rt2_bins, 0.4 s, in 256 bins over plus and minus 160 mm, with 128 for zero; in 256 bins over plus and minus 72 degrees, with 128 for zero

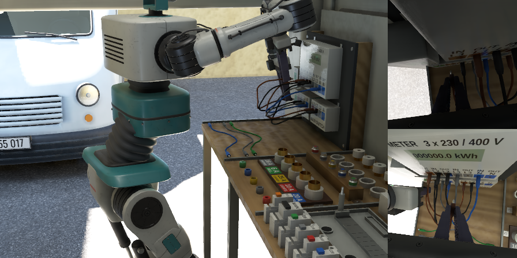R 538 -39 226, 33 12 -94, -34 -91 -23, 10. L 641 74 118, 24 -9 -97, -34 -94 1, 10. Base. Camera -511 -1349 540, 44 85 -29, 88 -47 -1

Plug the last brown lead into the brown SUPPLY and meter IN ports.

0 136 125 129 127 128 129 255 132 126 127 128 127 128 255 128 128 128
